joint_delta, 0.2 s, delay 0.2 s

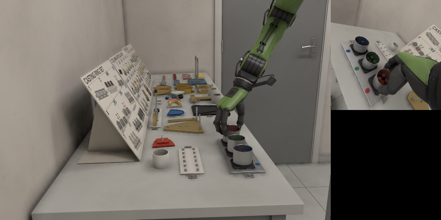R joints -45 38 110 -31 45, 238 -342 57, -1 -1 -100, 98 -19 -1, 46, tips 15 14 124, 24 75 126, 6 74 125, -10 43 55. Torso joints 928. Base. Camera 985 229 406, -61 -74 -28, -76 65 -4

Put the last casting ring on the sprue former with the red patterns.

R501499496502498505t500497500i500503500m500503500r500500500 B500500500
